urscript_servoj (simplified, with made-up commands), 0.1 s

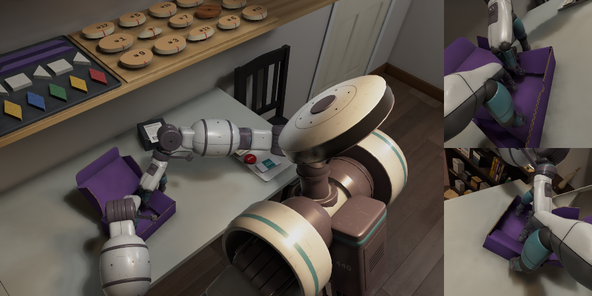R joints 71 28 -61 94 79 -71 -44, 646 39 844, 1 -2 -100, -10 99 -2, 30, tips 21 22 153, 22 92 155, 9 54 92. L joints 36 35 -24 115 43 -73 -6, 623 154 823, 2 0 -100, -75 66 -1, 44, tips 18 -14 152, 22 -103 155, 9 -54 93. Torso joints 492. Base. Camera -151 662 2087, 45 -56 -69, -73 -67 7
right: servoj([1.2350, 0.4908, -1.0682, 1.6430, 1.3784, -1.2391, -0.7664])
right: rq_move(190)
right: set_thumb([0.021, 0.022, 0.153])
right: set_index([0.022, 0.092, 0.155])
right: set_middle([0.009, 0.054, 0.092])
left: servoj([0.6260, 0.6025, -0.4134, 2.0048, 0.7572, -1.2681, -0.1102])
left: rq_move(161)
left: set_thumb([0.018, -0.014, 0.152])
left: set_index([0.022, -0.103, 0.155])
left: set_middle([0.009, -0.054, 0.093])
set_torso([0.492])
set_base([0.000, 0.000, 0.0000])

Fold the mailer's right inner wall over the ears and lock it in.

right: servoj([1.1893, 0.5065, -1.0041, 1.6385, 1.4714, -1.1871, -0.8479])
right: rq_move(182)
right: set_thumb([0.021, 0.020, 0.152])
right: set_index([0.021, 0.096, 0.155])
left: servoj([0.6011, 0.5984, -0.4117, 1.9907, 0.7440, -1.2334, -0.1145])
left: rq_move(135)
left: set_thumb([0.024, -0.004, 0.153])
left: set_index([0.020, -0.107, 0.155])
set_torso([0.490])
set_base([0.000, 0.000, -0.0004])
